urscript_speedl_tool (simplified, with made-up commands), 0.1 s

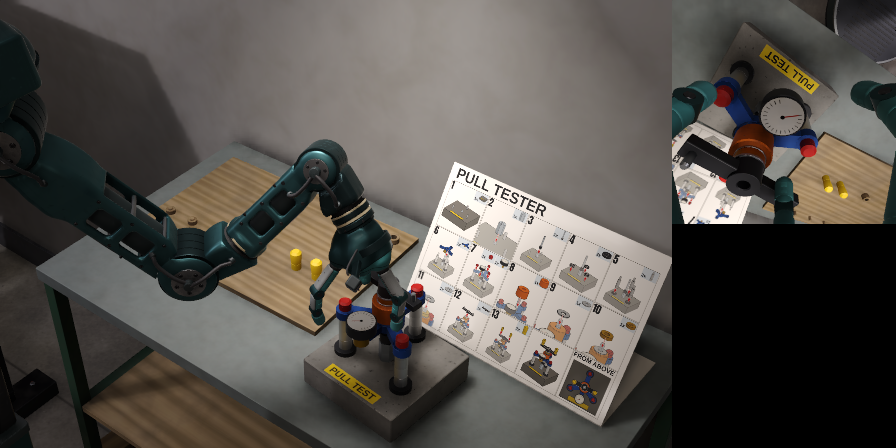R 28 1047 1162, 0 100 0, -79 0 61, 117, tips 0 -67 152, 58 33 153, -58 33 153. Base. Camera 1271, -1 61 79, 100 1 0

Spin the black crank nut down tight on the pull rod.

speedl(in_tool([0.000, 0.000, 0.000, 0.00, 0.00, 0.00]), a=5)
rq_move(39)
set_thumb([0.000, 0.000, 0.000])
set_index([0.000, 0.000, 0.000])
set_middle([0.000, 0.000, 0.000])
set_base([0.000, 0.000, 0.00])
